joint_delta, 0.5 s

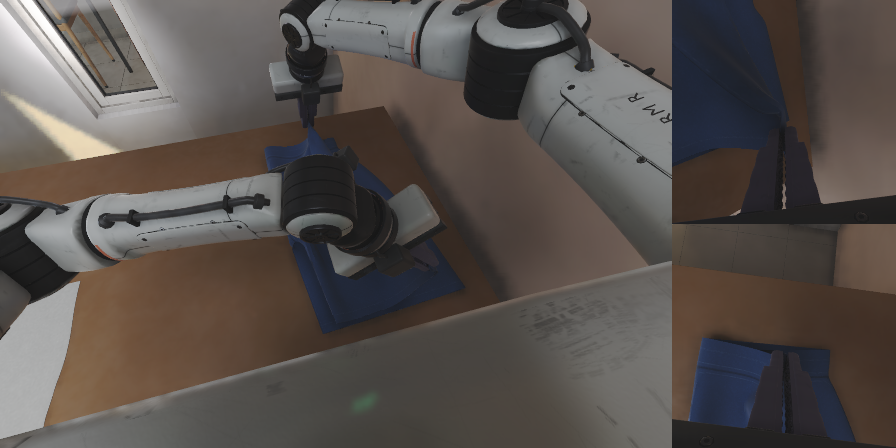R joints 89 5 -105 41 87 -63 40, 705 -92 243, 36 0 -93, 0 -100 0, 4. L joints 67 6 -84 112 61 -64 106, 291 -199 276, 1 -61 -79, 4 -79 61, 4. Torso joints 378. Base. Head -14 57. Camera 137 -17 678, 53 -13 -84, -25 -97 0

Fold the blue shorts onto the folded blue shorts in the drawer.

R470504498480485522507498 L468434458411463513490496
